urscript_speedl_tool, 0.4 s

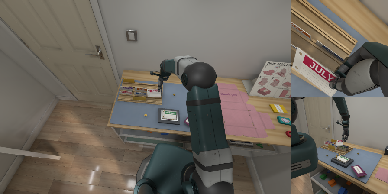R 104 721 525, -14 84 -52, 17 54 82, 0, tips 16 42 124, 20 54 125, 5 52 126. Base. Head 26 57. Camera 875, 0 84 54, 100 0 0

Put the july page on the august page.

speedl(in_tool([-0.137, -0.083, 0.058, 0.64, -0.08, 0.27]), a=5)
rq_move(255)
set_thumb([0.000, 0.000, 0.000])
set_index([0.000, 0.000, 0.000])
set_middle([0.000, 0.000, 0.000])
set_base([0.000, 0.000, 0.000])
set_head([0.00, 0.00])
